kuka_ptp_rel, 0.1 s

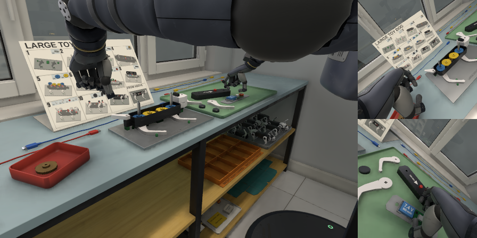R joints 66 91 -92 139 30 -69 91, 382 -370 763, 0 0 -100, 89 -45 0, 28, tips 16 18 107, 16 77 108, 6 44 74, -10 40 66, -21 39 59. L joints 85 46 -82 72 105 -59 -16, 651 226 871, -11 -13 -99, -76 65 0, 12, tips 18 -28 107, 18 -66 108, 7 -43 74, -10 -40 66, -21 -39 60. Torso joints 564. Base. Camera 337 670 1024, 27 -89 -37, -96 -29 2

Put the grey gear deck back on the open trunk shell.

R: PTP_REL {A1 -1.32, A2 -0.96, A3 -0.87, A4 -1.15, A5 -2.06, A6 0.79, A7 0.99}
R: GRIP(27.9)
